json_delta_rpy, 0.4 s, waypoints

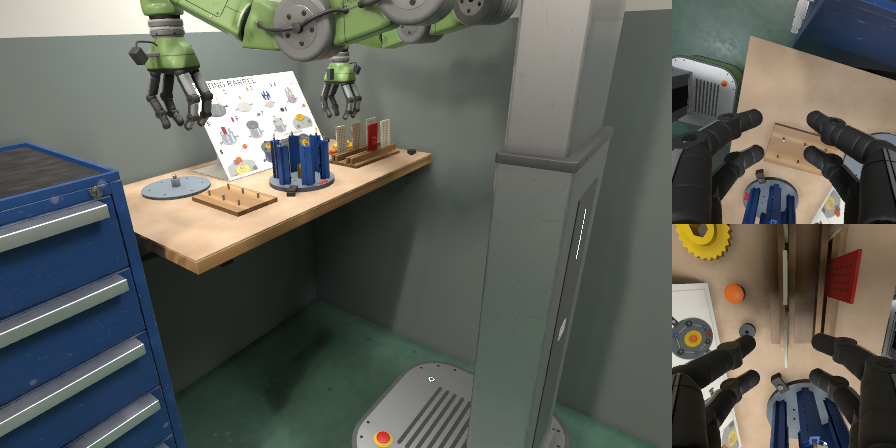R 576 -292 952, 0 1 -100, -100 4 0, 48, tips 18 -32 147, 18 32 146, -18 32 147, -18 -32 147. L 487 309 1036, -1 0 -100, 97 24 -1, 38, tips 18 27 146, 18 -27 146, -18 -26 146, -18 27 147. Base. Camera -286 790 1179, 59 -71 -40, -78 -63 -4

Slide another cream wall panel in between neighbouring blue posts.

{"right": {"position": {"x": -0.9, "y": -14.0, "z": -1.0}, "rotation": {"roll": -0.4, "pitch": 0.0, "yaw": -0.1}, "thumb": {"thumb_x": 0.0, "thumb_y": -0.6, "thumb_z": -0.1}, "index": {"index_x": 0.0, "index_y": 0.4, "index_z": -0.1}, "middle": {"middle_x": 0.0, "middle_y": -0.7, "middle_z": -0.3}, "ring": {"ring_x": 0.0, "ring_y": -0.1, "ring_z": 0.0}}, "left": {"position": {"x": 0.1, "y": -0.1, "z": 0.0}, "thumb": {"thumb_x": 0.0, "thumb_y": 0.2, "thumb_z": 0.0}, "index": {"index_x": 0.0, "index_y": 0.3, "index_z": -0.5}, "middle": {"middle_x": 0.0, "middle_y": -0.4, "middle_z": 0.1}, "ring": {"ring_x": 0.0, "ring_y": 0.0, "ring_z": -0.5}}, "base": {"forward": 0.0, "left": 0.1, "turn_left": 0.0}}
